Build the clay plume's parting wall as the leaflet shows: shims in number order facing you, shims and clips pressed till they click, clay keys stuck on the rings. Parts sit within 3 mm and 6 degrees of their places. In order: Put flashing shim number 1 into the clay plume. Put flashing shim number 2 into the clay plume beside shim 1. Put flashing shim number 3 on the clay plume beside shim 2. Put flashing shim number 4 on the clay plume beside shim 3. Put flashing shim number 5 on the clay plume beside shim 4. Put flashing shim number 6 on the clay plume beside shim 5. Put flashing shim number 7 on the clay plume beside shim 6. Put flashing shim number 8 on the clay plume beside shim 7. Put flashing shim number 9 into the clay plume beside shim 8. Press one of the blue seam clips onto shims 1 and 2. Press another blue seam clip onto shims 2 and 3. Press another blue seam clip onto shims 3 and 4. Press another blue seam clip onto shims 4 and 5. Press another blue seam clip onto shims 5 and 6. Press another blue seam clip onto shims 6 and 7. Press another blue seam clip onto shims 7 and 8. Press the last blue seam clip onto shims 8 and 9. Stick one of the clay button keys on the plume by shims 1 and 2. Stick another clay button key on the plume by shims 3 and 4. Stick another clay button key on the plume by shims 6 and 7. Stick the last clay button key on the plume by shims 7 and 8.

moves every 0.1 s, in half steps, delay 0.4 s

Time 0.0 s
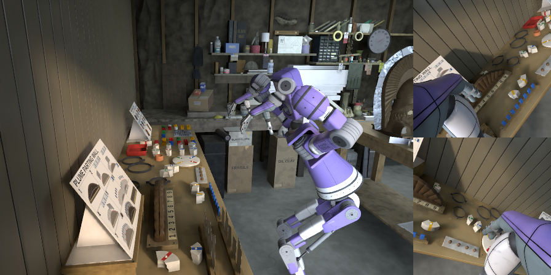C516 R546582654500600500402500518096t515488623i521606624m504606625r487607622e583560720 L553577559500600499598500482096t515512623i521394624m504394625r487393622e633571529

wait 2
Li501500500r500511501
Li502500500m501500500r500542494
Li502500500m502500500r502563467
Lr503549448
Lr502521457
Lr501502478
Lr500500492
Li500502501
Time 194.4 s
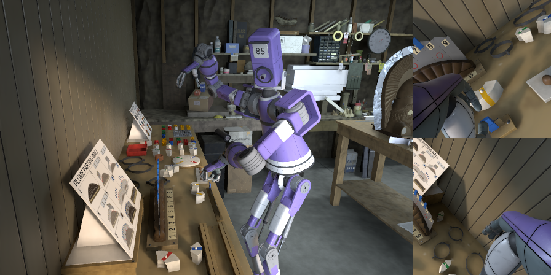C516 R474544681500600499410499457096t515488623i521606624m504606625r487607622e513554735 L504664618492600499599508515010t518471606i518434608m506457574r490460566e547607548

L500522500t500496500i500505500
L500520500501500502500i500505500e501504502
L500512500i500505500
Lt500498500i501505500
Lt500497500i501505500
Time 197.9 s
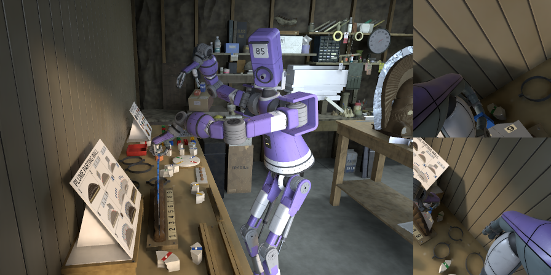C516 R474544681500600499410499457096t515488623i521606624m504606625r487607622e513554735 L440621598489599498597511523000t518463606i519447608m506456563r490457556e529577556

L500504500500498500500
L502508499
L502510499499498498500
L501510497e499496503
L500510500
L500508500
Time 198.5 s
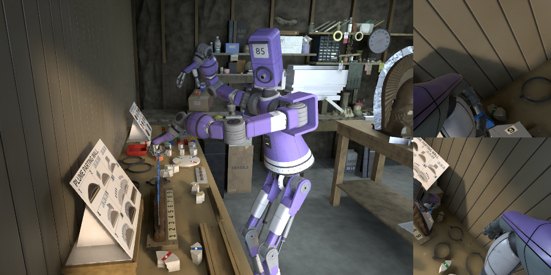C516 R474544681500600499410499457096t515488623i521606624m504606625r487607622e513554735 L440622598489599498597512523000t518463606i519447608m506456563r490457556e529577557

L500510500
L500510500
L500512500
L500510500
L500510500
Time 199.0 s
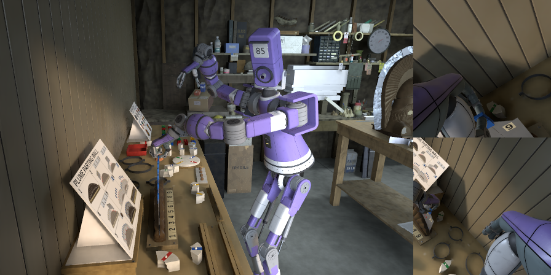C516 R474544681500600499410499457096t515488623i521606624m504606625r487607622e514554735 L440624597489599497596511524000t518463606i519447608m506456563r490457556e529578557

L501510502
L503510501
L503512501
L503512501
L504514500
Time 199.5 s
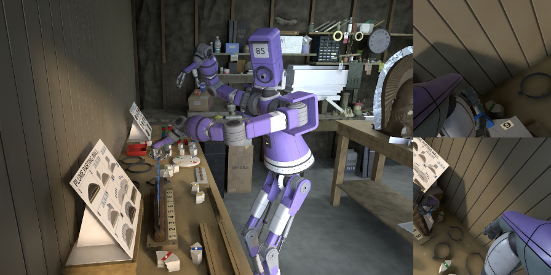C516 R474544681500600499410499457096t515488623i521606624m504606625r487607622e514554735 L440627597489599497596511524000t518463606i519447608m506456563r490457556e529579557

L506520501t503486492
L506524501
L506526501
R500500500 L507528500499500498500
L500500500
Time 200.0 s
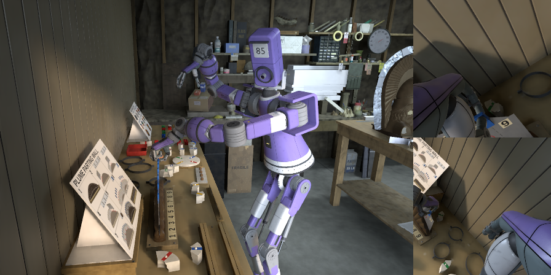C516 R474544681500600499410499457096t515488623i521606624m504606625r487607622e514554735 L440629597489599497596512524000t518463605i519446608m506456563r490457556e529580557

R497500499
hold
Lt502486492
hold
hold
